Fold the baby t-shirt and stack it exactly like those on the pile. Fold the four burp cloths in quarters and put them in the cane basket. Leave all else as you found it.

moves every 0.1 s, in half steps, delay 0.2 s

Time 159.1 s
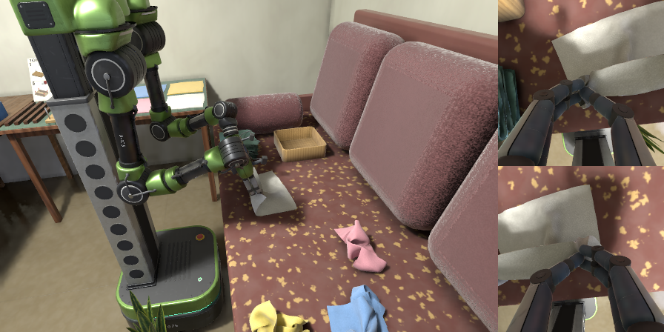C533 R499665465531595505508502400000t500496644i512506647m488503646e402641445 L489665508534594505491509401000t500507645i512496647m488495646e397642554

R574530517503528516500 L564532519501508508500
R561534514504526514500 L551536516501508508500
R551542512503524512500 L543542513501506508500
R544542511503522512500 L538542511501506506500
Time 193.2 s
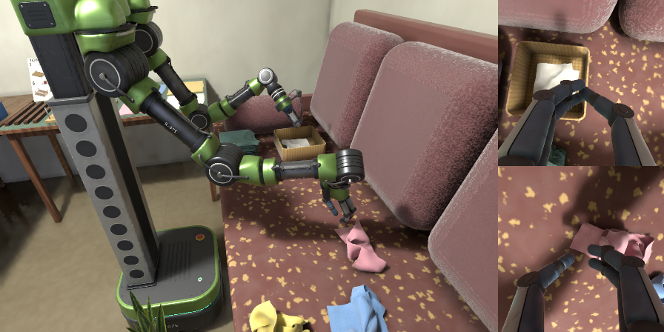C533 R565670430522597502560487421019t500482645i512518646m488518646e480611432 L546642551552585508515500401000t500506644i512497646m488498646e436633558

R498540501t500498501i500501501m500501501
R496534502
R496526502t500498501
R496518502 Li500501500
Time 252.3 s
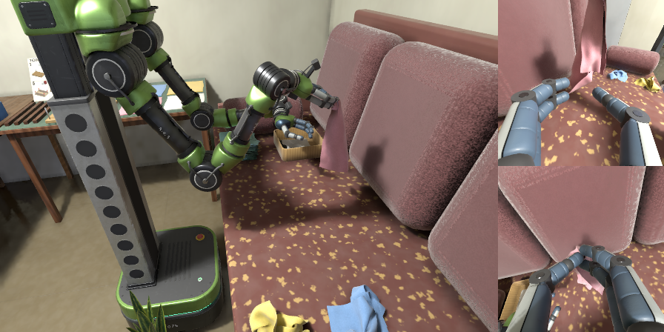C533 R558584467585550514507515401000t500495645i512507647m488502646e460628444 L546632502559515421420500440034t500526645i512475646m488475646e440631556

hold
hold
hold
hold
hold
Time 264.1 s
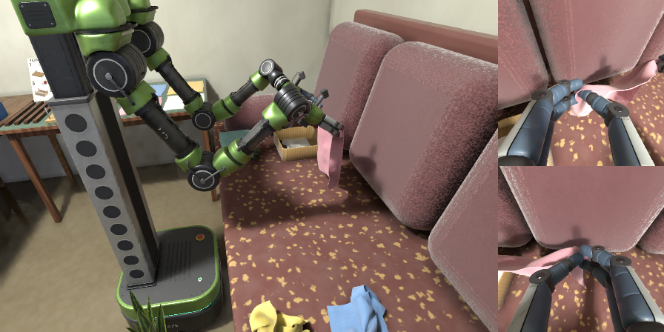C533 R566611472581558513523489403000t500495645i512506647m488502646e457630446 L558611519583550476472500404000t500503646i512494647m488496646e443629553

hold
hold
hold
hold
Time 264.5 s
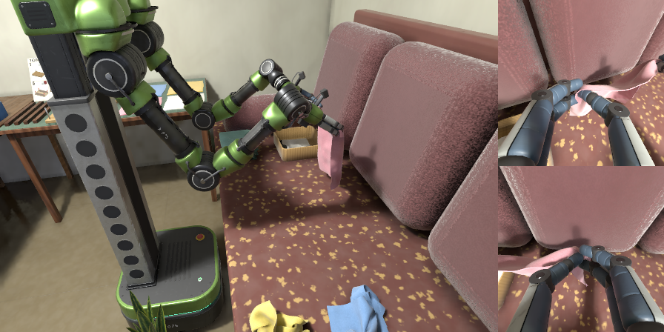C533 R566611472581558513523489403000t500495645i512506647m488502646e457630446 L558611519583550476472500404000t500503646i512494647m488496646e443629553

hold
hold
hold
hold
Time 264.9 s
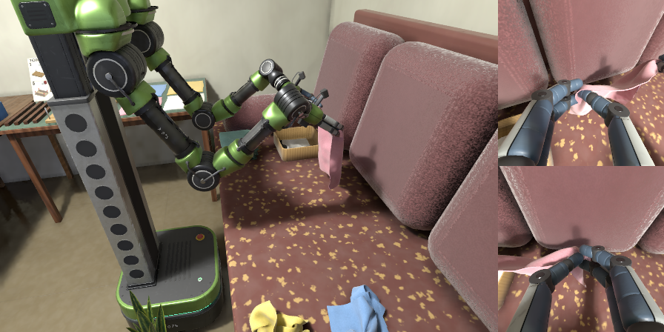C533 R566611472581558513523489403000t500495645i512506647m488502646e457630446 L558611519583550476472500404000t500503646i512494647m488496646e443629553

hold
hold
hold
hold
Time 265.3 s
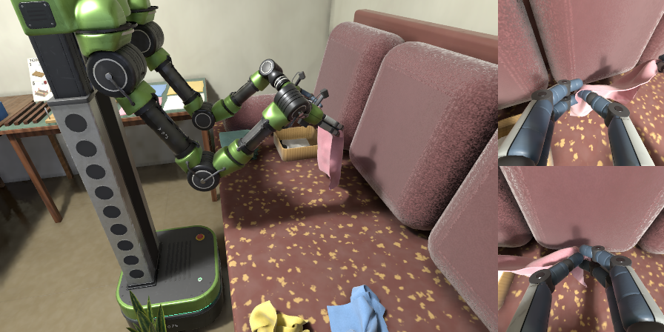C533 R566611472581558513523489403000t500495645i512506647m488502646e457630446 L558611519583550476472500404000t500503646i512494647m488496646e443629553

hold
hold
hold
R495512498498500501500 L494512501515504500500
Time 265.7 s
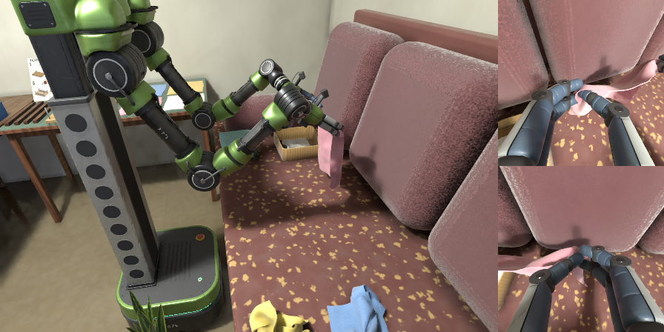C533 R566611472581558513523489403000t500495645i512506647m488502646e457630446 L558611519583550476472500404000t500503646i512494647m488496646e443629553

R492526497497498503500 L492526501529508502500
R489538496495498504500 L489538500541510503500
R489542494495498504500 L487542501546510504500
R489544494495498504500 L487544501546510504500
R487546495496498506500 L485544500544510504500
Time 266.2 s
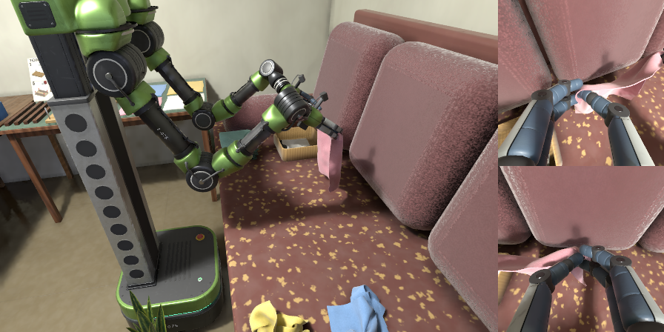C533 R565615472580559513524488404000t500495645i512506647m488502646e454631446 L557616519582554481468515406000t500503646i512494647m488496646e444629551

R473548495497498508500 L473546499536512506500
R460552494497498512500 L458550495526514508500
R448554493498500514500 L447554493519514509500
R444554492496500515500 L442554493515514509500
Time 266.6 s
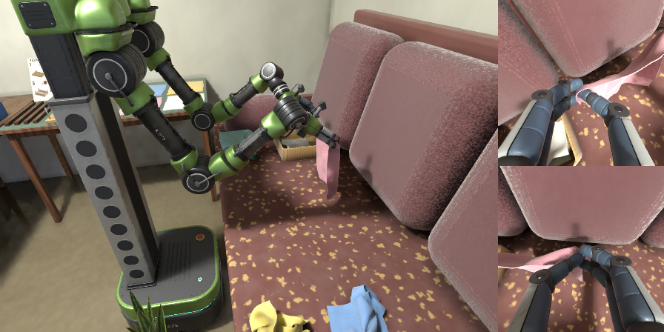C533 R562623471577562512526487404000t500495645i512506647m488502646e450633446 L554623519580560489462534414000t500503646i512494647m488496646e442629549

R441554491496500515500 L442554493513512509500
R441554491496500515500 L441554491511512510500
R443554491498500516500 L443556491512514512500
R443554491498500516500 L441556491514514511500
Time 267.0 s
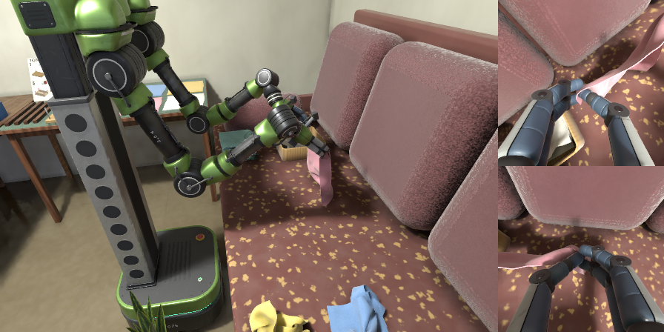C533 R553633469572569511527487405000t500495645i512506647m488502646e443636446 L545632518576564488454540420000t500503645i512494647m488496646e436633549

R439554492498500516500 L439554492511512510500
R437554491498500514500 L437554491509510509500
R434552490498500514500 L434552490506508508500
R434552490498500514500 L434552490506508508500
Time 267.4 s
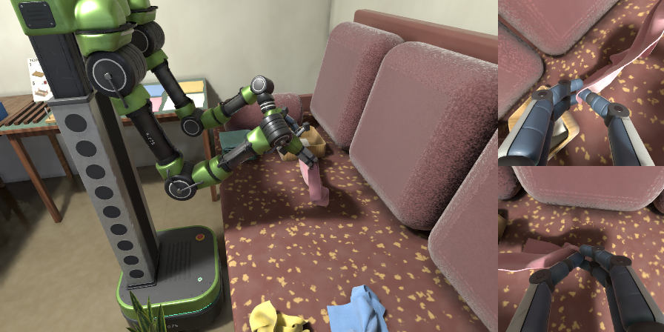C533 R544642468566575511528489405000t500495645i512506647m488502646e435639445 L536642517571569488446542427000t500503645i512494647m488496646e429636549

R436552489496500515500 L434552490506508508500
R436552489496500515500 L434552490506508508500
R436552489498500514500 L434552490504508509500
R434552490498500514500 L434552490504508509500
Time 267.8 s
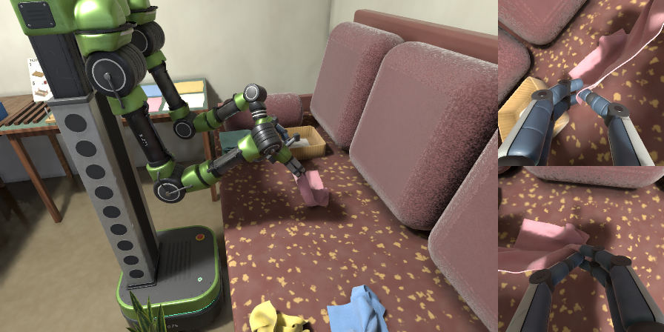C533 R533651466560580509529490405000t500495645i512506647m488502646e426641445 L526651515567573487441542431000t500502645i512494647m488496646e420638550

R430548490498500514500 L430550490503506507500
R425546490497500512500 L424548488501504506500
R420544488497500512500 L420546488501502506500
R418544489499500512500 L417544487499502507500
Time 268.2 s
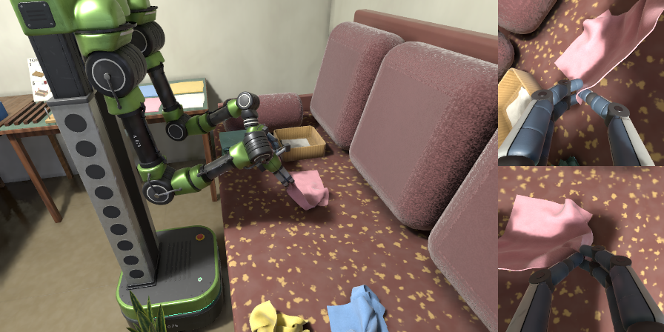C533 R523659465553584508530491405000t500495645i512506647m488502646e416642445 L515659513563576486437540434000t500502645i512494647m488496646e410641551

R417544487499500512500 L418544489
R420544488499500512500 L417544487498502505500
R420538488499500512500 L420538488
R423530489498500510500 L420530488500500504500
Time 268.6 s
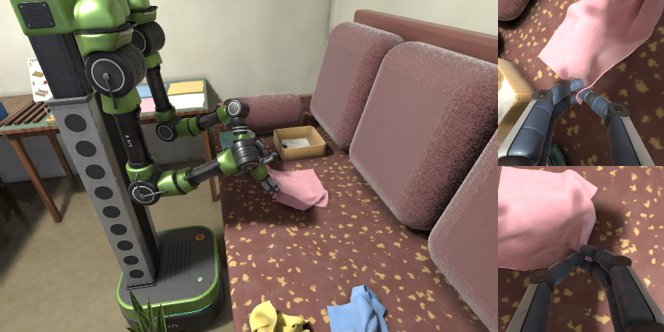C533 R510667463548588507530492405000t500495645i512506647m488502646e405641446 L502667511561578485435538434000t500502645i512494647m488496646e398642554

R422524487497500508500 L423524489
R422522487499500507500 L423522489499500503500
R422522487499500507500 L423522489
R427520489 L427520489499502503500
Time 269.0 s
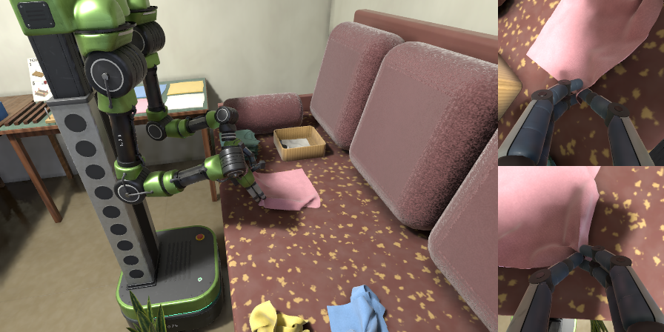C533 R497672461543590507531492405000t500495645i512506647m488502646e393640447 L489672509559579485434537434000t500502645i512494647m488496646e387641558

R447514493500500504500 L446514492
R470508496499500503500
hold
hold
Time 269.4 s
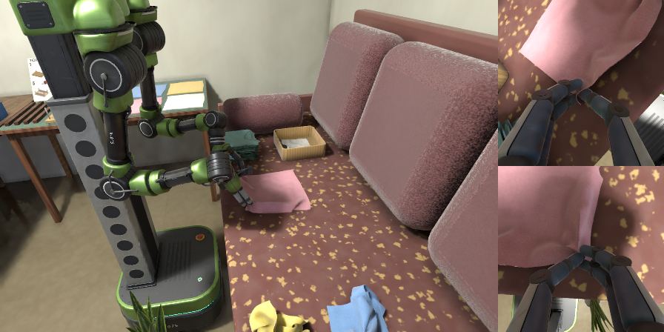C533 R487675459541591506531493405000t500495645i512506647m488502646e386638448 L479675508558580484433536435000t500502645i512494647m488496646e381640561

hold
L498500501
hold
hold
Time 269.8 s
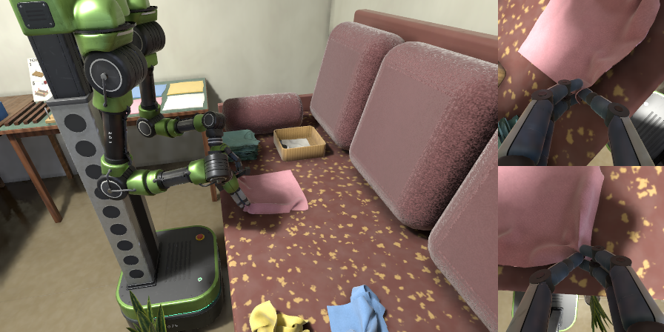C533 R486675459540591506531493405000t500495645i512506647m488502646e384638449 L478675508558580484433535435000t500502645i512494647m488496646e380640562

L500502500
hold
Rm500481489
hold
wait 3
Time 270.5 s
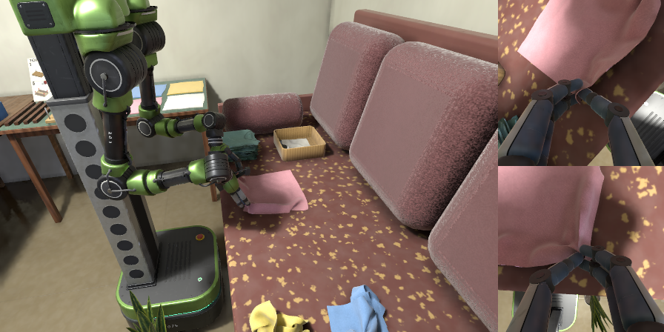C533 R486675459540591506531493405000t500495645i512506647m488501646e384638449 L478675508558580484433535435000t500502645i512494647m488496646e380640562

hold
hold
hold
hold
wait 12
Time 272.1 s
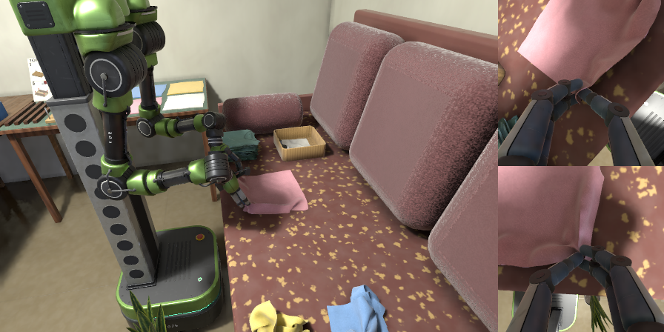C533 R486675459540591506531493405000t500495645i512506647m488501646e384638449 L478675508558580484433535435000t500502645i512494647m488496646e380640562

hold
hold
hold
hold
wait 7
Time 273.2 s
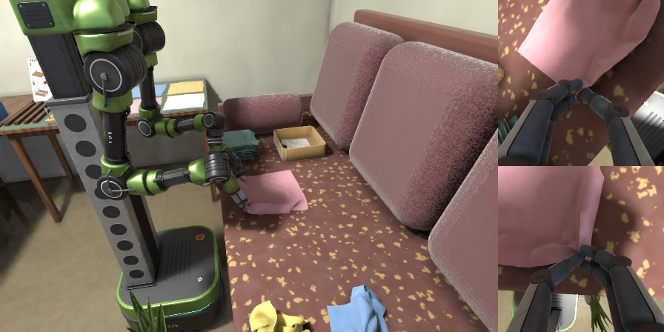C533 R486675459540591506531493405000t500495645i512506647m488501646e384638449 L478675508558580484433535435000t500502645i512494647m488496646e380640562

hold
hold
hold
hold
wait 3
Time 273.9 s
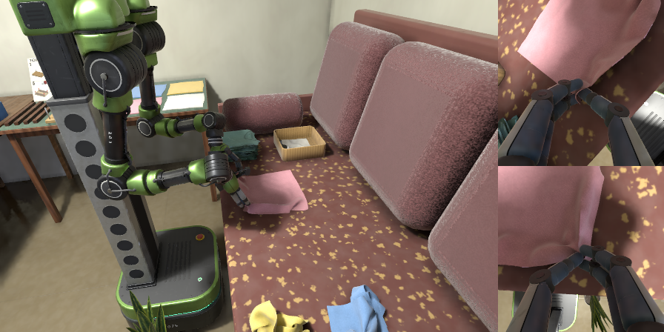C533 R486675459540591506531493405000t500495645i512507647m488501646e384638449 L478675508558580484433535435000t500502645i512494647m488496646e380640562

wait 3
R508490503502510505500 L510492502503500501500
R519482507505518511500 L520484506
R528476509507526515500 L528476509505500502500
R530476508507528516500 L531476510506502504500
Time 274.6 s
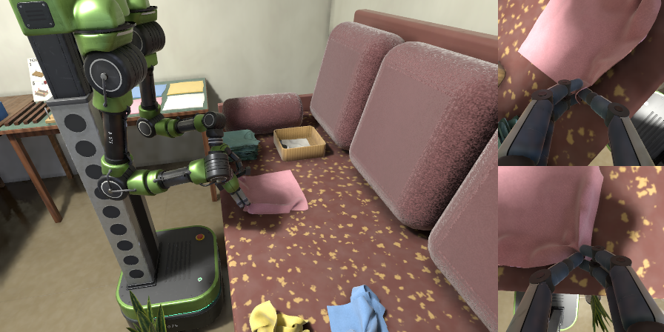C533 R487674459538592505527494404000t500495645i512507647m488501646e386638448 L479674508558580485433536435000t500502645i512494647m488496646e381640561

R530474508507530516500 L534474511506502504500
R530474508507530516500 L533474509506502504500
R528474509509530516500 L533474509506500504500
R531474510507530516500 L534474511506500504500
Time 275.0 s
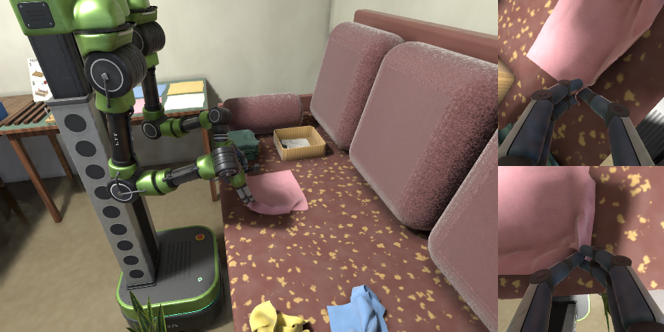C533 R492670461530595504512500401000t500495645i512507647m488501646e394640447 L484671510556582487432536437000t500502645i512494647m488496646e387641558

R535478510506530517500 L539480513506502504500
R543484511503532521500 L546486514504502505500
R548490513501532522500 L552492514504502505500
R550490514500534524500 L554494513505502506500
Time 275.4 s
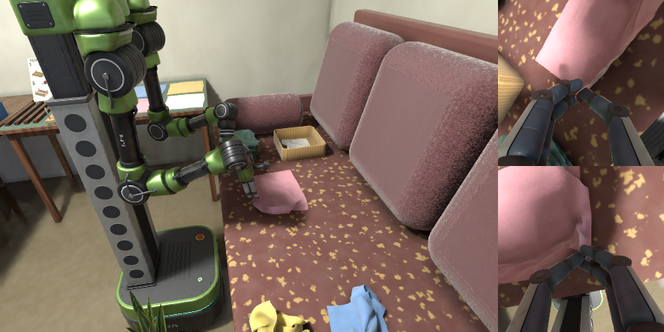C533 R497667462521598503494504400000t500495645i512507647m488501646e403641446 L491667512554583489430537438000t500502645i512494647m488496646e395642555

R550492514500534524500 L554494513505502506500
R550490513500534524500 L554494513505502506500
R548492513500534524500 L555494515504502505500
R550492513499534522500 L555496515504502505500
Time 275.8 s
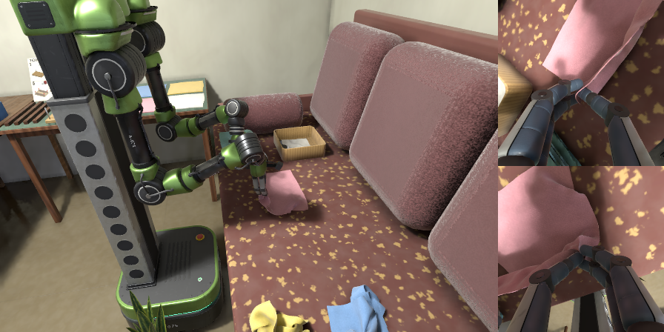C533 R505666464507600500475502403000t500495645i512507647m488501646e416642445 L500667514551586490428536440000t500502645i512494647m488496646e406641552

R550502514496532526500 L557504514503504507500
R552512514493530527500 L557516514504504509500
R553520515492528530500 L559524515504504509500
R555524515492526530500 L559528515505504506500
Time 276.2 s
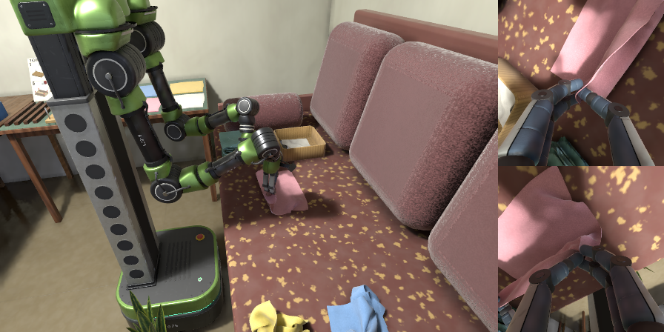C533 R513666466492600498458495409000t500495645i512507647m488501646e430640446 L509668516547588491426534442000t500502645i512494647m488496646e416639550

R555524515490526531500 L559528515505504506500
R552526514489524529500 L557528514505502506500
R544526511490520526500 L548528513503502507500
R535526508493514523500 L537528509
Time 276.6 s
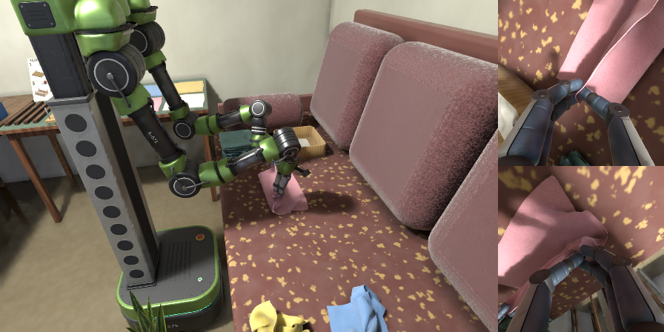C533 R521670468476597496448484416000t500495645i512507647m488501646e440637448 L518672518544590492424533444000t500502645i512494647m488496646e423638549

R526526508494510520500 L530528508500500504500
R522528505495506518500 L527530505500500504500
R520528506495506518500 L525530506
R520526504495506518500 L525528506499500503500
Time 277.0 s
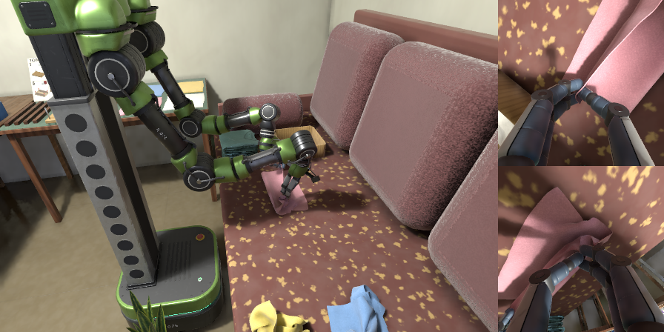C533 R527675470461592494445472422000t500495645i512507647m488501646e454632450 L525677519540591493422530445000t500502645i512494647m488496646e432634548

R513518505 L518520505
R507510501 L508510503
hold
hold
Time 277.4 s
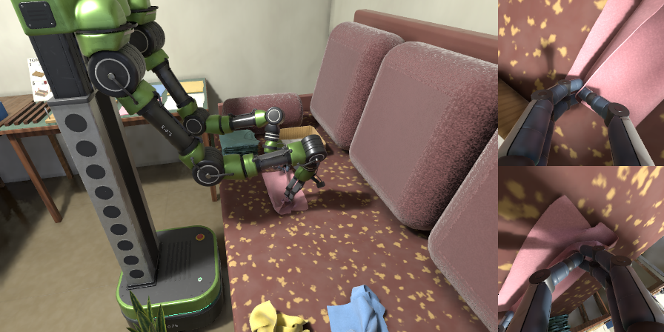C533 R530679470454589493445466424000t500495645i512507647m488501646e459629451 L528681520539592493422529445000t500502645i512494647m488496646e435633548

hold
R498498501
R502498499 L502500499
R506498495 L505498502
R511498491 L510498502
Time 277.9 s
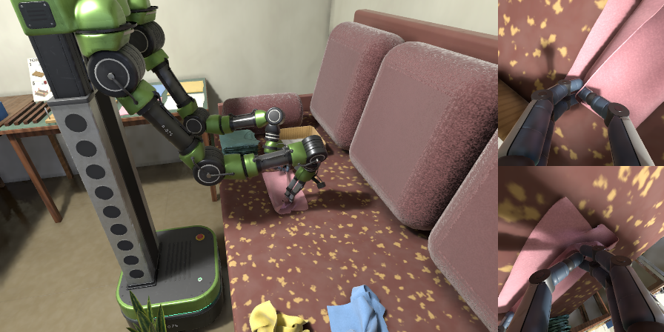C533 R530679470454589493445466424000t500495645i512507647m488501646e460628451 L528682520539592493422529445000t500502645i512494647m488496646e435633548

R515498489 L512498503
R513498490498500501500 L510498502
L505498502
hold
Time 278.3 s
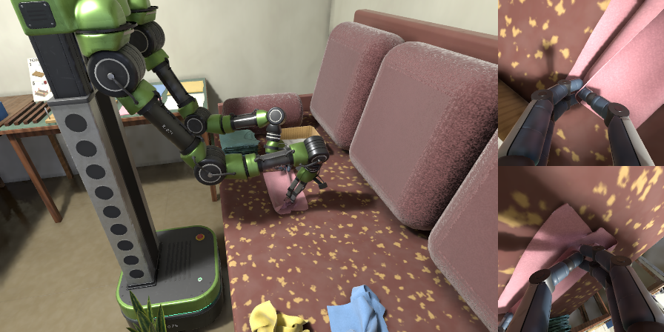C533 R532679469454588493445466424000t500495645i512507647m488501646e462627450 L530681520539592493422529445000t500502645i512494647m488496646e437632548

R499498498500500500500
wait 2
Lt500475484m500519490
Rt500514491i500488493m500492494 L500498500t500486490i500512493m500510494
R500496500t500493498i500507498m500511499 Lt500509498i500493498m500491499
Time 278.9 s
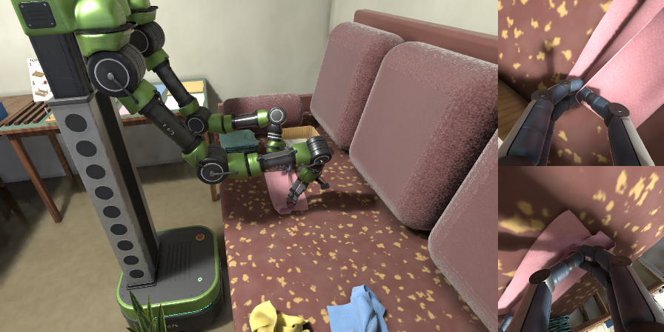C533 R533679468454588493446465424000t500495645i512507647m488501646e463626450 L531681521539592493422529445000t500502645i512494647m488496646e437632548

Rt500479501i500520500m500520501 L501496502t500521500i500479499m500480500
R499494498t500476502i500522501m500520501 Lt500521501i500479500m500480501
R499494498t500481502m500520501 L500494500t500520502i500483501m500482502
R501486497500500496500t500492500i500507500m500511500 L500490500t500511501m500491501
R503478497501500493500t500498500 L503482501t500505500i500497500
